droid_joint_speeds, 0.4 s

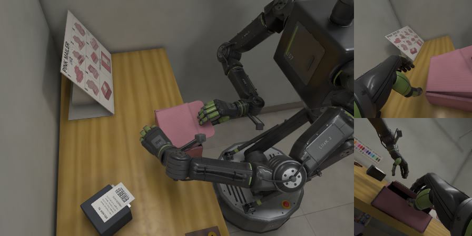R joints 31 22 -95 110 -66 -88 91, 405 9 857, 84 6 -54, 54 8 84, 19, tips 15 30 124, 20 66 126, 4 62 125, -13 62 122, -28 60 110. L joints 54 24 -43 58 101 -64 -48, 592 76 892, -9 -46 -88, -48 80 -36, 65, tips 15 -7 124, 21 -87 126, 4 -87 126, -12 -87 122, -28 -90 109. Torso joints 413. Base. Camera 688 620 1680, -17 -62 -77, -97 23 4

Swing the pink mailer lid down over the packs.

[0.00, 0.08, 0.14, 0.27, 0.27, 0.01, -0.05, 0.45, 0.001, -0.025, 0.000, 0.002, 0.021, -0.001, -0.001, 0.039, 0.000, 0.002, 0.025, 0.000, 0.000, 0.036, 0.000, 0.27, -0.32, -0.17, -0.45, -0.17, -0.23, -0.64, 0.31, 0.000, 0.000, 0.000, 0.000, 0.000, 0.000, 0.000, 0.000, 0.000, 0.000, 0.000, 0.000, 0.000, 0.000, 0.000, 0.000, 0.000, 0.000, 0.000]
